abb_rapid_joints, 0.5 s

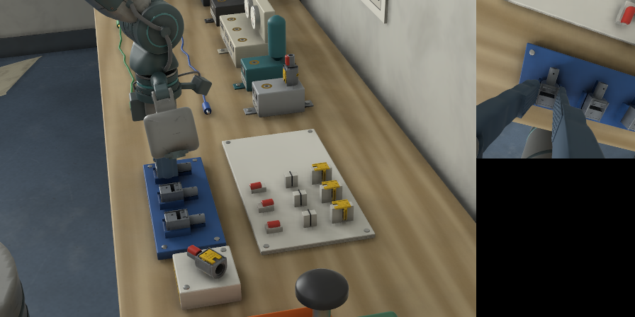R joints -31 12 125 0 43 -160, 382 210 38, 0 0 -100, 19 -98 0, 25. Torso joints 19. Base. Camera 525 -846 681, -2 86 -51, 100 0 -5
MoveAbsJ [-30.8,12.1,124.9,0.1,43.0,-160.1], vmax, fine, tool0;
g_MoveTo 25.2;
Set_torso [19.0];
Set_base [0.0,0.0,0.0];

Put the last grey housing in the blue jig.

MoveAbsJ [-30.9,12.2,124.8,0.0,43.1,-160.0], vmax, fine, tool0;
g_MoveTo 40.2;
Set_base [-0.1,0.0,0.0];
